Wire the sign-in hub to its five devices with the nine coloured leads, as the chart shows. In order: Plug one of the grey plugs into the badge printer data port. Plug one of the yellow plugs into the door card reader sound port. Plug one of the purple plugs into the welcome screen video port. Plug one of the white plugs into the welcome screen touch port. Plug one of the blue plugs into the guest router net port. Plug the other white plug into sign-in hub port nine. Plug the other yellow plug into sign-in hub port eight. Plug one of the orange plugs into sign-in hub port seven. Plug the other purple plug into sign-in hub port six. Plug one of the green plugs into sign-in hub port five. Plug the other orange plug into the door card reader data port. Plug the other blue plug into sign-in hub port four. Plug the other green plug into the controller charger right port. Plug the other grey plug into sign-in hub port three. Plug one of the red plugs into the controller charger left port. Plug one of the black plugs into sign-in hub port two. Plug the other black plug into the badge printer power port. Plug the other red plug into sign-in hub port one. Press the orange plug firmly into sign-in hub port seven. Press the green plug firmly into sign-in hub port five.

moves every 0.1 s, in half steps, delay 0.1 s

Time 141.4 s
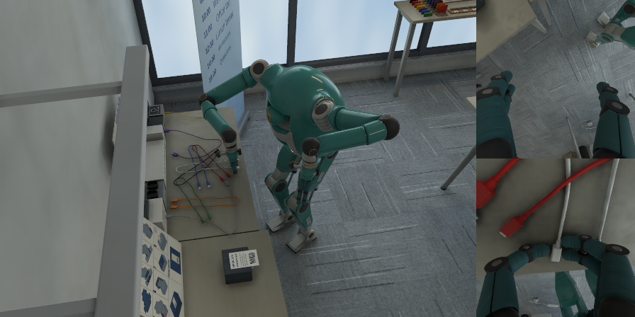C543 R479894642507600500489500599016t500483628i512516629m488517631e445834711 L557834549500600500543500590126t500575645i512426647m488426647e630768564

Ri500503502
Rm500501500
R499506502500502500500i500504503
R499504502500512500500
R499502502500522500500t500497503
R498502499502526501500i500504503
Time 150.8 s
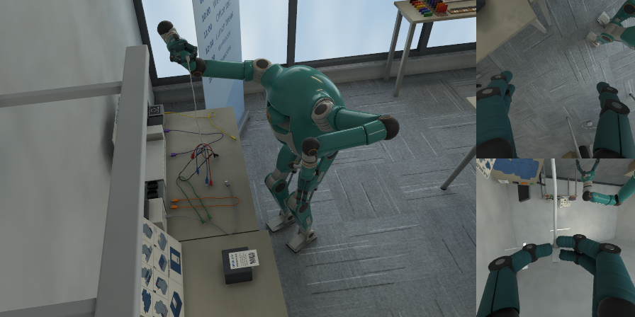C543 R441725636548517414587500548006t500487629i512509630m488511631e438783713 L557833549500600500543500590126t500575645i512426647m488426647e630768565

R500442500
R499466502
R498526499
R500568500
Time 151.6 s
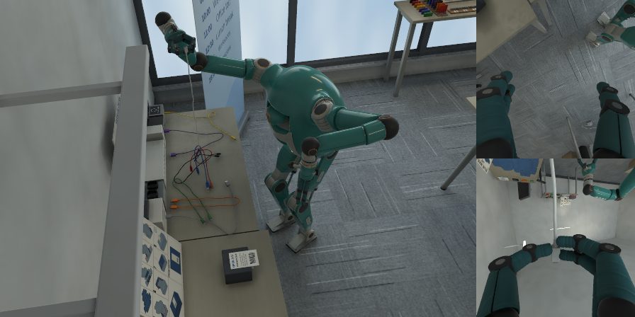C543 R441716636548517414587501549006t500487629i512509630m488511631e441773709 L557833549500600499543501590126t500575645i512426647m488426647e630768565

R493518500
R494448501
R507484500500500500500
R508554498
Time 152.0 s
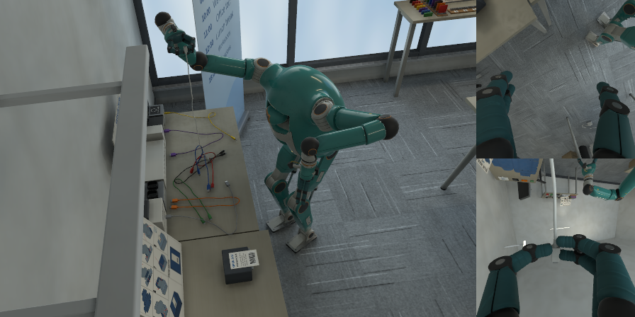C543 R441716636548517414587501548006t500487629i512509630m488511631e441773710 L556833549500600499543501590126t500575645i512426647m488426647e630768565

R494516501
R493438503
R504436501
hold
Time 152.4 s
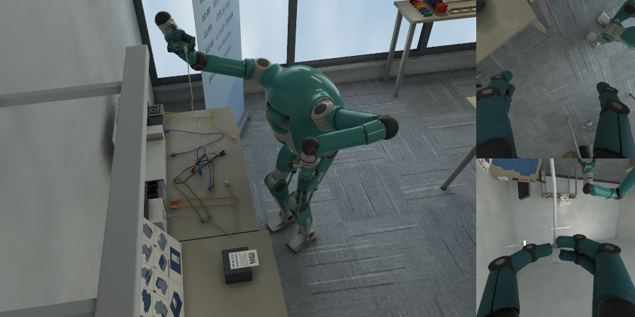C543 R441714636548517414588500548006t500487629i512509630m488511631e441772709 L556833549500600499543501590126t500575645i512426647m488426647e630768565

hold
R494502501
hold
hold
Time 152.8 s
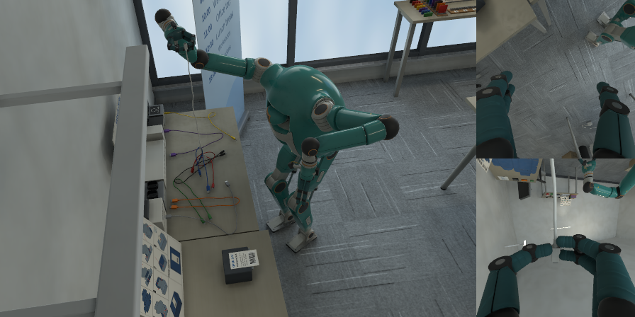C543 R441713636547517414588500548006t500487629i512509630m488511631e442769708 L557834549500600500543500590126t500575645i512426647m488426647e630768564

R503494499
R500470500
R498444499
R500440500
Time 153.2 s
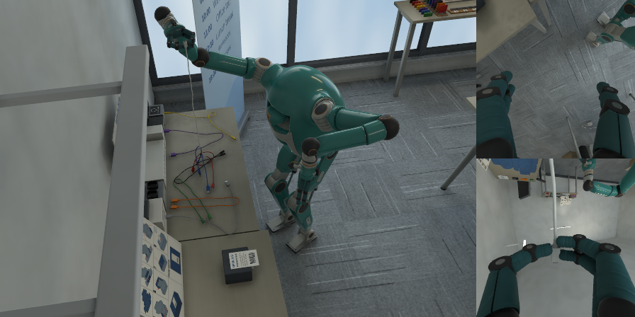C543 R441709636547517414588500548006t500487629i512509630m488511631e444766707 L557834549500600500543500590126t500575645i512426647m488426647e630768564

R500460500
R500512500
R498564499e455580520
R496580499e455594527
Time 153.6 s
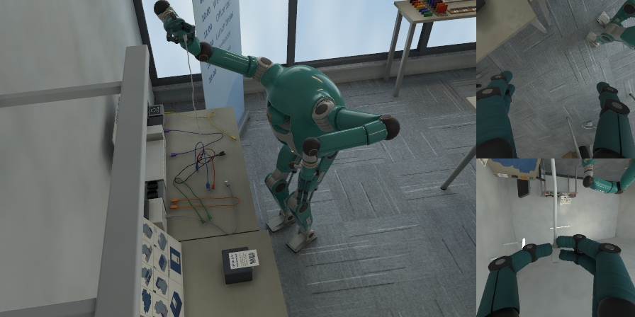C543 R442706635547518414588500548006t500487629i512509630m488511631e448758705 L557834549500600500543500590126t500575645i512426647m488426647e630768564

R499522502e486522513
R503450502
R506418502
R502472497
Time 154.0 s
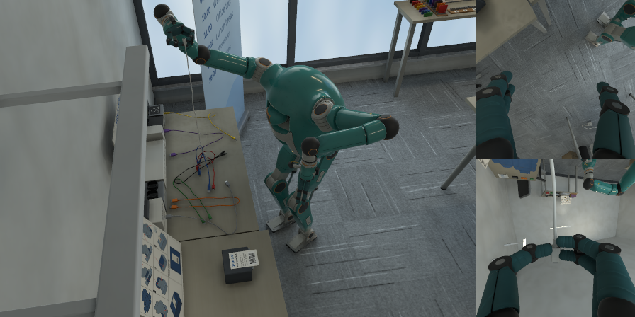C543 R441706636547517414588500548006t500487629i512509630m488511631e445763708 L557833549500600499543501590126t500575645i512426647m488426647e630768565

R498544499
R492584502
R498536503
R503462499
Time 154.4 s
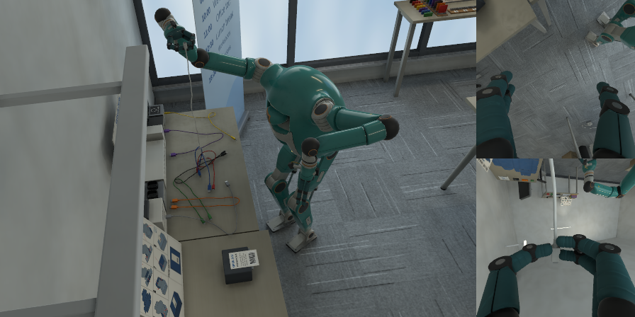C543 R440714635547517413588500548006t500487629i512509630m488511631e443768708 L556834549500600500543500590126t500575645i512426647m488426647e630768564

R506416499
R504458498
R500532500
R493580500
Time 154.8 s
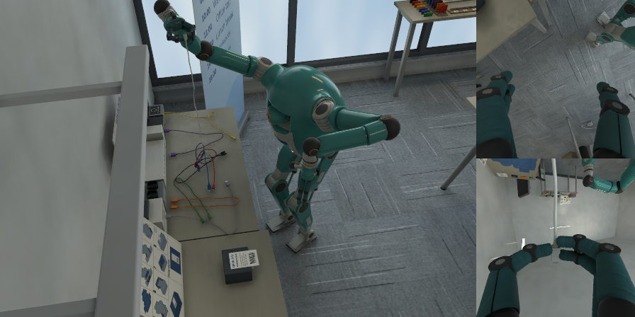C543 R442704635547518414588500548006t500487629i512509630m488511631e448757705 L557834549500600500543500590126t500575645i512426647m488426647e630768564

hold
R502476501
R507422500
R506428499
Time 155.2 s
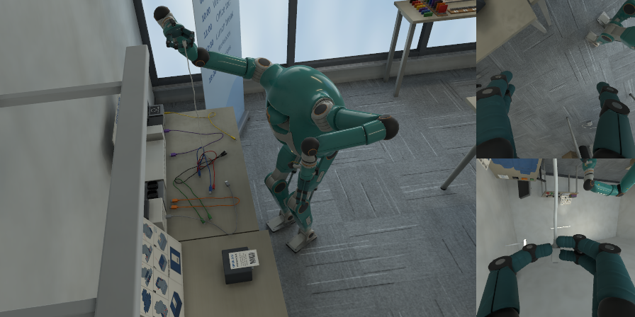C543 R441708636547517414588500548006t500487629i512509630m488511631e444766707 L557833549500600499543500590126t500575645i512426647m488426647e630768565

R500466500
hold
hold
R500498500
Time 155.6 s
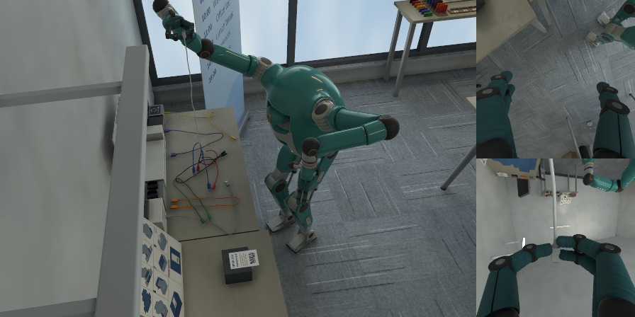C543 R441701635547518414588500548006t500487629i512509630m488511631e451753704 L557834549500600500543500590126t500575645i512426647m488426647e630768564

hold
hold
hold
hold
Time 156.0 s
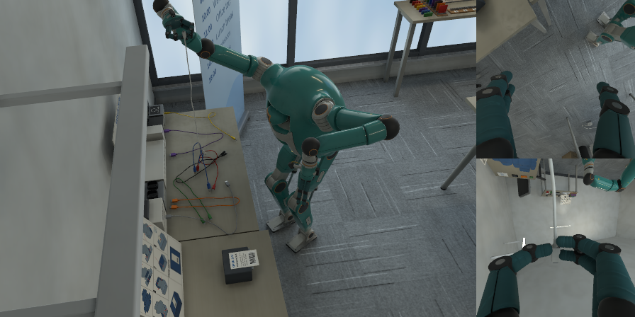C543 R441701635547517414588500548006t500487629i512509630m488511631e451753704 L557834549500600500543500590126t500575645i512426647m488426647e630768564

hold
hold
hold
hold
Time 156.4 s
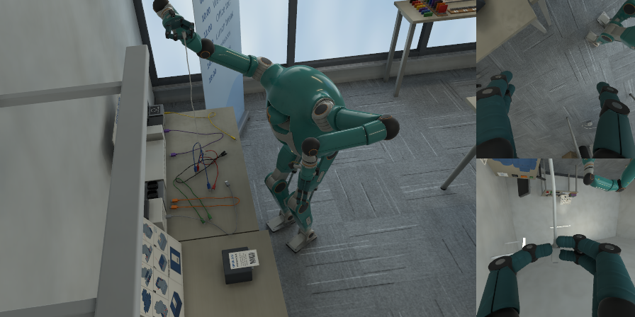C543 R441701635547517414588500548006t500487629i512509630m488511631e451753704 L557834549500600500543500590126t500575645i512426647m488426647e630768564

hold
hold
hold
hold
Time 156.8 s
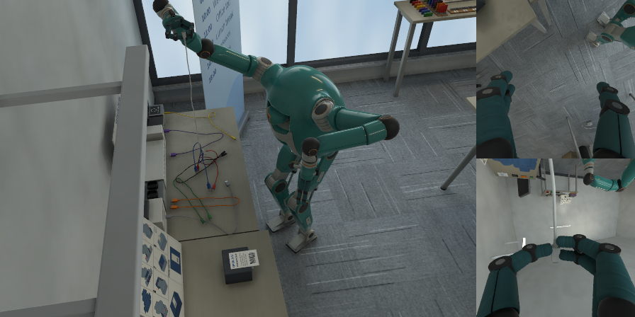C543 R441701635547517414588500548006t500487629i512509630m488511631e451753704 L557834549500600500543500590126t500575645i512426647m488426647e630768564

hold
hold
hold
R491538499e472548512
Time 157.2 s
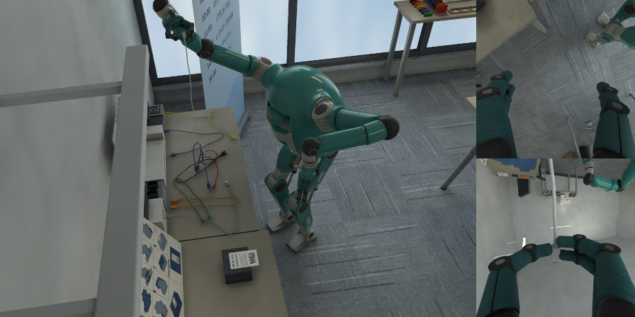C543 R441701635547517414588500548006t500487629i512509630m488511631e451753704 L557834549500600500543500590126t500575645i512426647m488426647e630768564

R480580498e448590522
R465616495e446616526
R459624496e456614528
R457608495500498500500e472584519
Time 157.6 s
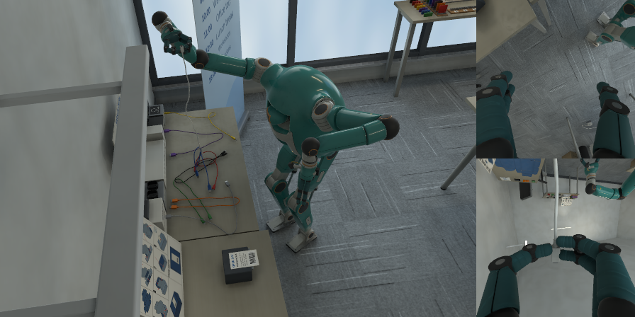C543 R436719635547517413588500547006t500487629i512509630m488511631e442770709 L557834549500600500543500590126t500575645i512426647m488426647e630768564

R462574495
R467540494
R473512496
R487482498
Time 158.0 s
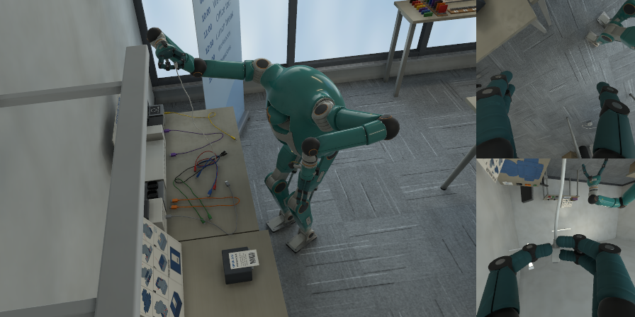C543 R427733634547517414588500548006t500487629i512509630m488511631e438783711 L557833549500600500543500590126t500575645i512426647m488426647e630768564

R497460498
R501450498
R500450500
R500452500
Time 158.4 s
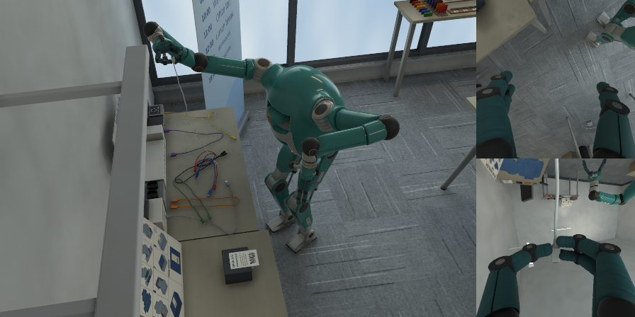C543 R426725633547517414588500548006t500487629i512509630m488511631e441773708 L557834549500600500543500590126t500575645i512426647m488426647e630768564

R500452500
R498452499500500500500
R500454500
R503470502
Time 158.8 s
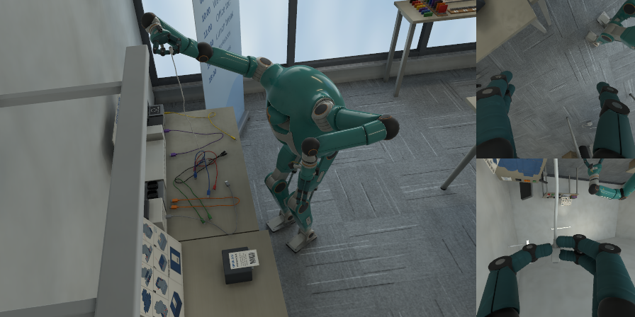C543 R426714633548517414587500549006t500487629i512509630m488511631e448758704 L557834549500600500543500590126t500575645i512426647m488426647e630768564

hold
hold
hold
hold
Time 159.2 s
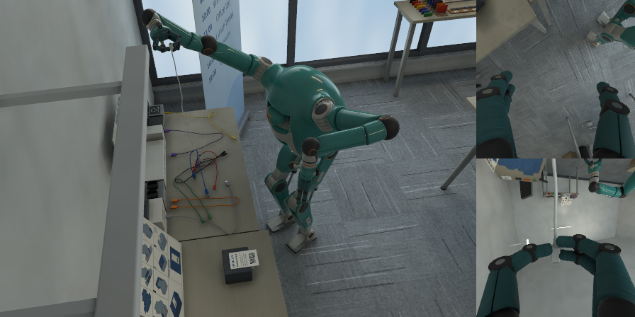C543 R426712634547518414588500548006t500487629i512509630m488511631e455748702 L557834549500600500543500590126t500575645i512426647m488426647e630768564

hold
hold
hold
hold
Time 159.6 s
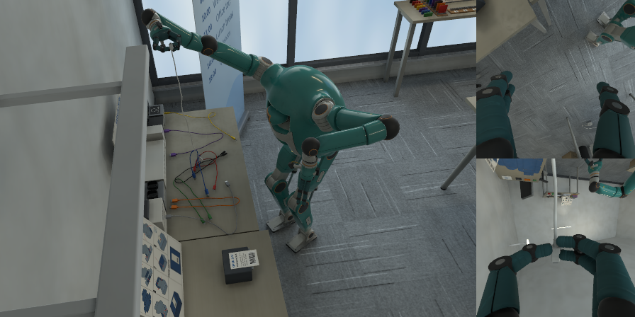C543 R427712633547518414588500548006t500487629i512509630m488511631e455748702 L557834549500600500543500590126t500575645i512426647m488426647e630768564

hold
hold
hold
hold
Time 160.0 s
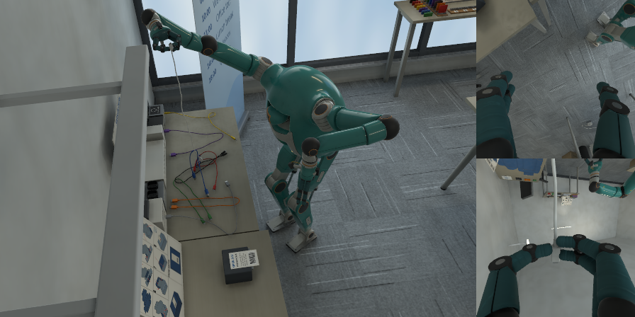C543 R427712634547518414588500548006t500487629i512509630m488511631e455748702 L557834549500600500543500590126t500575645i512426647m488426647e630768564

hold
R502508501t500510494i500493496m500490495
R509518504
R512524508t500509495i500494497m500491496
